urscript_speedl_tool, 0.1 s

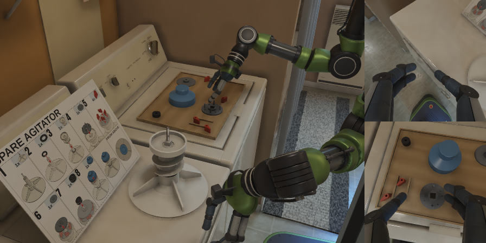R 124 673 1206, -48 87 10, 13 -4 99, 74, tips 0 -46 145, 12 45 146, -12 45 146. L 77 639 516, -46 87 -20, -39 0 92, 36, tips 0 27 146, 12 -26 147, -12 -26 147. Base. Camera 776, 1 56 83, 100 -1 0

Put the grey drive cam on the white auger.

speedl(in_tool([-0.031, 0.023, 0.055, -0.07, 0.00, 0.02]), a=5) # right
rq_move(104) # right
set_thumb([0.000, 0.000, 0.000]) # right
set_index([0.000, 0.000, 0.000]) # right
set_middle([0.000, 0.000, 0.000]) # right
speedl(in_tool([-0.001, 0.002, -0.002, 0.00, 0.00, 0.00]), a=5) # left
rq_move(182) # left
set_thumb([0.000, 0.000, 0.000]) # left
set_index([0.000, 0.000, 0.000]) # left
set_middle([0.000, 0.000, 0.000]) # left
set_base([0.000, 0.000, 0.00])
